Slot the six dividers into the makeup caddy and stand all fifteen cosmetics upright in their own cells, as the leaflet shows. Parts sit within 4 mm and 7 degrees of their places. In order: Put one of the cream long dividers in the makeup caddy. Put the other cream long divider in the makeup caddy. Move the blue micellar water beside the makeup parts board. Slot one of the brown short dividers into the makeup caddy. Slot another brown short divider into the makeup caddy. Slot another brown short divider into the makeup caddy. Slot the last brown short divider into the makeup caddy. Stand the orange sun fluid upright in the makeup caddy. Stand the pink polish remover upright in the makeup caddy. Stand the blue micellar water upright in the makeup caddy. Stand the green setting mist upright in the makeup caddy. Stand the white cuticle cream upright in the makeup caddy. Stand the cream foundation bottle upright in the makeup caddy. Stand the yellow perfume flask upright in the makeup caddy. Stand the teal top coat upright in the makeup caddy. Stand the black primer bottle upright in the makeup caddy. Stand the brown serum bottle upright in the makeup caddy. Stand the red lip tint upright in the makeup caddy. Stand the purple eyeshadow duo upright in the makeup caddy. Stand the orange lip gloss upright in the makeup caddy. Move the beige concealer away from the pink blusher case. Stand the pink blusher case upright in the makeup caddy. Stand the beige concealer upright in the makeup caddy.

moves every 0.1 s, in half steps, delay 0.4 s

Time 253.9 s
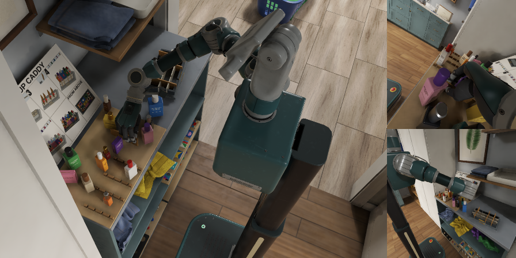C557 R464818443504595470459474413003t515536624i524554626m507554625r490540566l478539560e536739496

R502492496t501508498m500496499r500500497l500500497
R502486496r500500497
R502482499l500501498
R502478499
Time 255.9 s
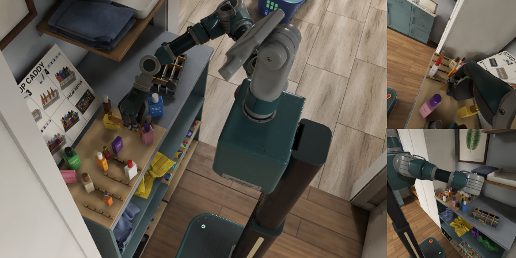C557 R467796442499596473437478425000t514536625i523550625m506552626r490541560l478540554e549722505

R537458537501546494500t502509498i500501500r500501499e591496496
R547460568502552496500
R556476591502552496500
R561494601501548494500
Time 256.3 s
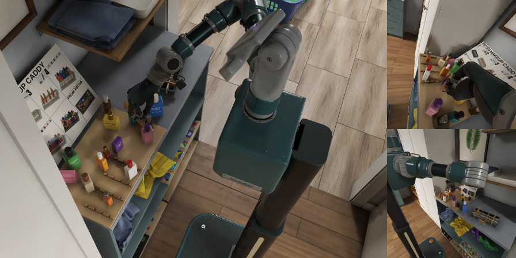C557 R473783444492597476416481450000t514536625i523550625m506552626r490541560l478540554e559708508

R568514604501544494500
R573526600501540494500
R575538596501542494500e583488462
R573544593499546496500
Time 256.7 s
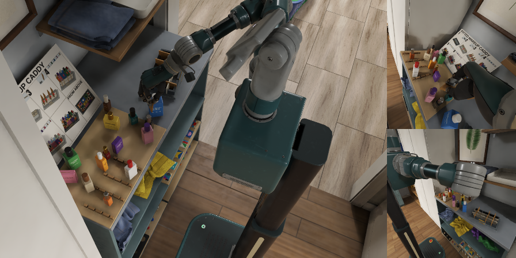C557 R482776457487597480403483482000t514536625i523550626m506552626r490542559l478540553e581706506

R565548589499550496500
R554546584498554494500
R535544576498556494500
R517540564498558494500
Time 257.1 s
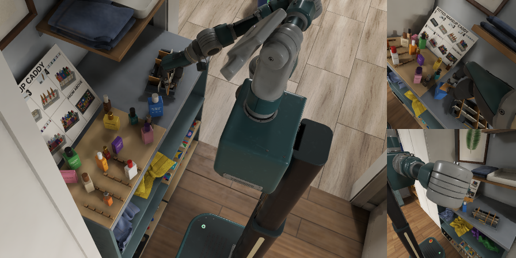C557 R496780479485598484402487512000t514536625i523550626m506552626r490542559l478540553e601703499

R497534554498558494500
R485528548496558495500e443500534
R475524543496558495500e423492541
R467522536496558495500
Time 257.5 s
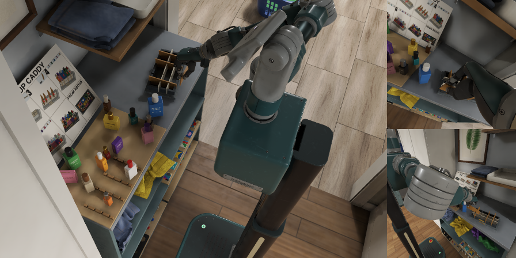C557 R508791499483598489415492553000t514536625i523550626m506552626r490542559l478540553e608706494

R459520532496558498500
R457518529496558498500
R453516527493558497500
R450516526493558497500e400512518
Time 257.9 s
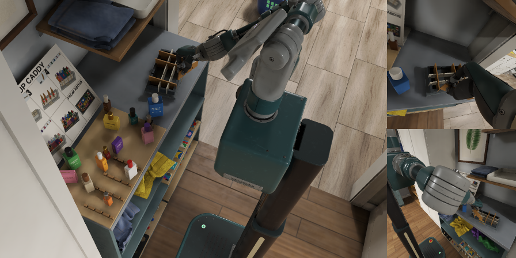C557 R506797509483598493440496580000t514536625i523550626m506552626r490542559l478540553e599706500

R448514523494556499500
R448514520494554499500
R453508517496548501500
R461508514497540500500
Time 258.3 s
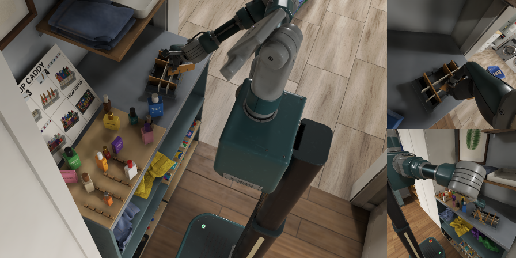C557 R497801516482598496477500597000t514536625i523550626m506552626r490542559l478540553e578707506

R470506510497530500500
R476506505498522501500
R488502501500512500500
R496500498
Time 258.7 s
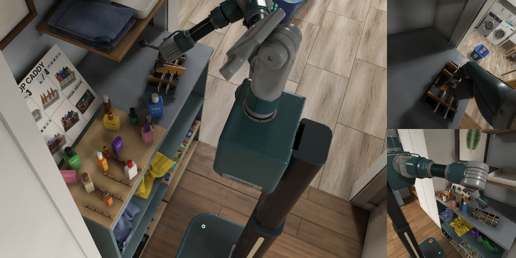C557 R486804521481598499516504599000t514536625i523550626m506552626r490542559l478540553e559710508

hold
hold
hold
hold
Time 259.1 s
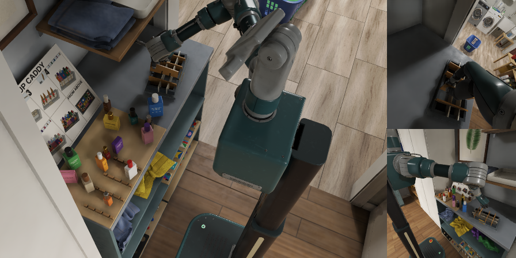C557 R481805523481598501532505595000t514536625i523550626m506552626r490542559l478540553e550712507

hold
R500498497502502496500
R500498497506504491500
R500500497507504490500
R500502497507504490500
R502504496507504490500
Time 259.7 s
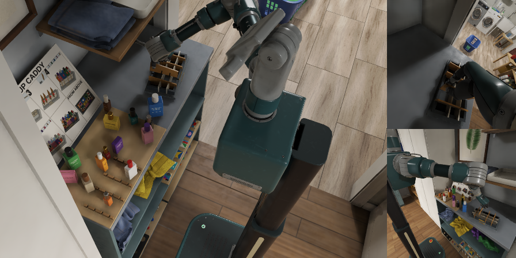C557 R481805523482598501532505595000t514536625i523550626m506552626r490542559l478540553e550712507

R502504496507504490500
hold
R502498499502500496500
hold
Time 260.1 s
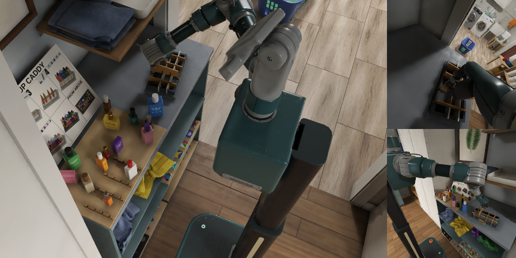C557 R481806523489599506535498594000t514536625i523550626m506552626r490542559l478540553e546712506

R500498497
hold
hold
hold
